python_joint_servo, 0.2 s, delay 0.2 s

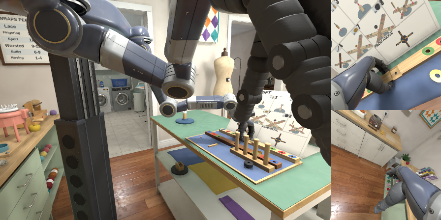R joints -26 69 57 104 -73 -89 1, 467 -395 333, 2 1 -100, 41 -91 0, 96, tips 15 -12 123, 21 106 124, 4 106 125, -13 107 122, -28 104 102. L joints 23 30 -22 64 -14 -62 42, 596 348 27, 0 1 -100, -76 -65 0, 29, tips 15 -24 125, 24 -68 126, 6 -68 126, -10 -40 66, -21 -39 60. Torso joints 678. Base. Camera 409 -523 375, -27 94 -22, 96 27 -4
right.servo_j([-0.460, 1.207, 0.991, 1.813, -1.273, -1.549, 0.011])
right.gripper.move(0.096)
right.move_thumb(0.015, -0.012, 0.123)
right.move_index(0.021, 0.106, 0.124)
right.move_middle(0.004, 0.106, 0.125)
right.move_ring(-0.013, 0.107, 0.122)
right.move_little(-0.028, 0.104, 0.102)
left.servo_j([0.404, 0.515, -0.380, 1.110, -0.240, -1.085, 0.739])
left.gripper.move(0.029)
left.move_thumb(0.015, -0.024, 0.125)
left.move_index(0.024, -0.068, 0.126)
left.move_middle(0.006, -0.068, 0.126)
left.move_ring(-0.010, -0.040, 0.066)
left.move_little(-0.021, -0.039, 0.060)
torso.move(0.678)
base.move(0.000, 0.000, 0.000)

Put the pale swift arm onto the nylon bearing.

right.servo_j([-0.460, 1.207, 0.990, 1.812, -1.274, -1.549, 0.012])
left.servo_j([0.404, 0.515, -0.379, 1.106, -0.240, -1.083, 0.741])
left.gripper.move(0.011)
left.move_thumb(0.018, -0.057, 0.113)
left.move_index(0.021, -0.051, 0.120)
left.move_middle(0.005, -0.051, 0.119)
left.move_ring(-0.010, -0.040, 0.061)
left.move_little(-0.020, -0.039, 0.056)
